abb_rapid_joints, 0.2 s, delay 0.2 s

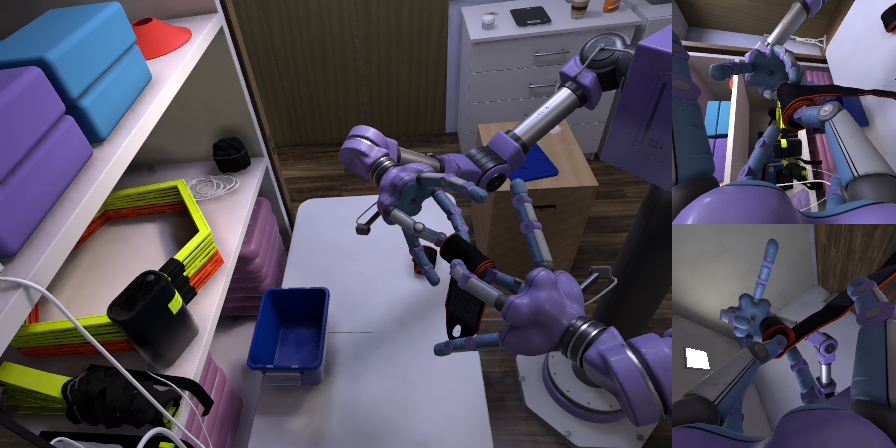R joints 53 10 75 133 -125 -111, 687 -85 545, 0 98 -22, -98 -5 -20, 3, tips 0 -8 182, 116 0 177, 1 15 182, -115 0 177. L joints 59 -1 66 120 -118 35, 722 -11 567, 1 -98 -19, -77 12 -62, 24, tips 0 22 179, 146 0 158, 0 -22 179, -142 0 161. Camera 1078 303 1140, -30 -66 -69, -83 54 -15
T_ROB_R: MoveAbsJ [53.4,9.8,74.5,133.3,-125.2,-110.8], vmax, fine, tool0;
T_ROB_R: g_MoveTo 3.4;
T_ROB_R: Set_thumb [0.0,-8.0,182.0];
T_ROB_R: Set_index [115.7,0.1,176.8];
T_ROB_R: Set_middle [0.7,14.9,182.4];
T_ROB_R: Set_ring [-115.0,0.1,176.9];
T_ROB_L: MoveAbsJ [59.2,-0.7,66.1,120.0,-117.8,35.2], vmax, fine, tool0;
T_ROB_L: g_MoveTo 23.8;
T_ROB_L: Set_thumb [0.0,21.5,178.9];
T_ROB_L: Set_index [146.0,-0.2,157.6];
T_ROB_L: Set_middle [-0.3,-21.9,178.7];
T_ROB_L: Set_ring [-142.5,0.0,160.7];

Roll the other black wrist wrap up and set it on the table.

T_ROB_R: g_MoveTo 0.0;
T_ROB_R: Set_thumb [0.0,5.2,174.7];
T_ROB_R: Set_index [116.4,0.1,176.8];
T_ROB_R: Set_middle [-0.4,-5.2,171.6];
T_ROB_R: Set_ring [-115.1,0.1,176.8];
T_ROB_L: MoveAbsJ [56.3,-0.6,71.1,121.5,-116.0,-9.5], vmax, fine, tool0;
T_ROB_L: g_MoveTo 23.6;
T_ROB_L: Set_thumb [0.0,21.9,179.0];
T_ROB_L: Set_index [146.4,-0.2,157.5];
T_ROB_L: Set_middle [-0.2,-22.3,178.9];
T_ROB_L: Set_ring [-145.9,0.0,157.4];
